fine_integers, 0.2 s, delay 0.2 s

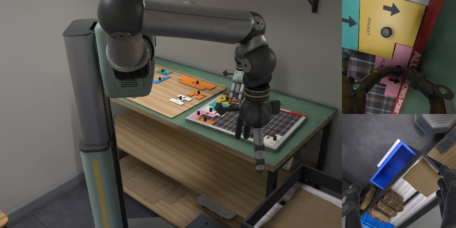R 382 -500 339, 0 0 -100, 0 100 0, 126, tips 0 -75 145, 23 74 147, 0 74 147, -23 74 147. L 540 400 39, -2 -5 -100, 52 85 -5, 21, tips 0 19 145, 23 -85 142, 0 -20 146, -23 -84 142. Base. Camera 179 -1270 873, 0 88 -48, 100 -3 -5
38243,-49976,33905,-1,-31399,-25,12610,0,-7531,14509,2303,7363,14674,0,7363,14674,-2303,7363,14674,54040,40042,3904,-8504,-30204,767,2079,0,1893,14452,2303,-8525,14177,0,-1955,14627,-2303,-8415,14202,0,0,0

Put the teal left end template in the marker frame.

38256,-49985,33902,-1,-31399,-42,12610,0,-7528,14510,2303,7360,14675,0,7360,14675,-2303,7360,14675,54015,40055,4283,-8508,-30208,765,2528,0,2233,14450,2303,-10124,13042,0,-2122,14628,-2303,-9940,13185,13,-3,-2
